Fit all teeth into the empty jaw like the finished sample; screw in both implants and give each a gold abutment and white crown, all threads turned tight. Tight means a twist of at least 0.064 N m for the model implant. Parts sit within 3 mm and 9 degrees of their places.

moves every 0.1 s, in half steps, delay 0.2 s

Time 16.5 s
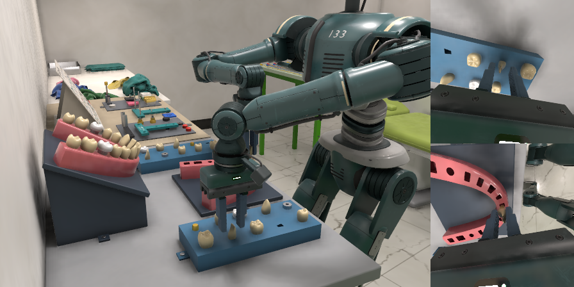C520 R522597498501600500584499554015e493545567 L506602414500600501408500462028e576524401

R500520500 L502514500
R500510500 L502508500
hold
hold
hold
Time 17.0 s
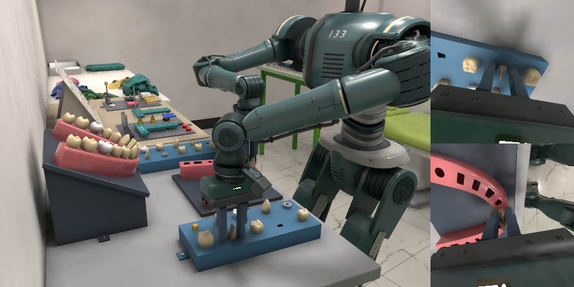C520 R522602498501600500584499554015e494547567 L506606414499600501408500462028e576525401

R500500500498500500513 L498500500500500502482
hold
hold
hold
hold
hold
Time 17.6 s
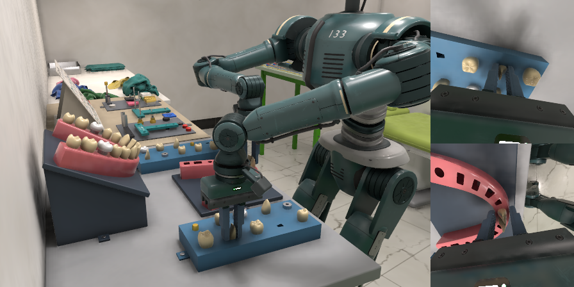C520 R522602498501600499584500554028e493547567 L506606414499600501408499462015e576525401

R500494500 L500494500
R500482500 L500484500
R500468500 L500470500
R500456500 L500460500
R480460506502502500500 L503446508500504498500
R447474517502504500500 L504426518500512498500
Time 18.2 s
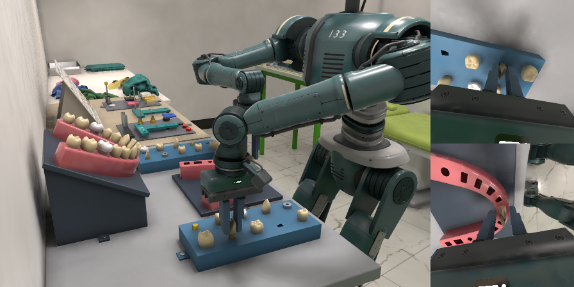C520 R522596498501600499584500554028e493544567 L506600414499600501408499462015e577523400

R413490531500506500500 L511428547500518500500
R391498539500508500500 L521448588500520500500e500466504
R381500540500508500500 L527474616500520500500
R377500540500508500500 L530490628500520500500
R379500540500506502500 L530500628500520498500
